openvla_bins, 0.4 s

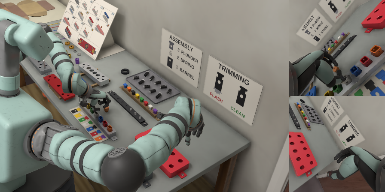R 153 133 1070, -2 80 59, 56 -48 67, 37, tips 13 14 105, 18 65 105, 3 64 106. L -178 56 1400, 4 77 63, -81 40 -43, 7, tips 14 -25 90, 15 -52 91, 6 -36 58. Base. Camera 934, 3 -80 -60

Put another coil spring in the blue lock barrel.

128 128 128 128 128 128 119 128 128 128 128 128 128 128 128 128 189 114 152 129 128 128 19 128 128 128 128 128 128 128 128 129 128 128 128
